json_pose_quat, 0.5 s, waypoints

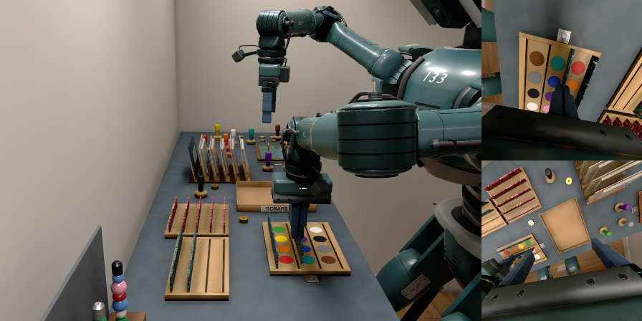R 400 -195 241, -1 -1 -100, -17 -98 1, 110. L 357 72 55, 1 -4 -100, 100 1 1, 2. Base. Camera 495 853 466, -2 -95 -32, -100 2 2
{"right": {"position": [0.400, -0.195, 0.241], "rotation": [0.005, 0.996, -0.087, -0.002], "gripper": 0.110}, "left": {"position": [0.357, 0.072, 0.055], "rotation": [0.018, 0.703, 0.711, -0.013], "gripper": 0.002}, "base": [0.000, 0.000, 0.000]}

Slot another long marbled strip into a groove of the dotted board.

{"left": {"position": [0.360, 0.065, 0.044], "rotation": [0.018, 0.704, 0.710, -0.013], "gripper": 0.000}}
